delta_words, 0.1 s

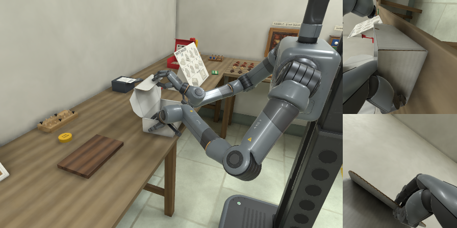R -72 399 1096, -92 24 30, -23 -97 8, 3, tips 17 37 123, 24 56 125, 6 56 125, -13 55 121. L -83 588 946, -67 71 19, -29 -2 -96, 8, tips 14 -35 123, 25 -59 124, 6 -59 124, -14 -59 121. Base. Camera 1395, 1 47 88, 100 -2 0

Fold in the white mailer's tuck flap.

R right 1 up 4 near 1 tipnear 1 tipright 3 open 3t500498500i500501500m500502500r500503500 L left 2 down 5 tipaway 0 open 2t500501500i500498500m500498500r500497500 B500500500
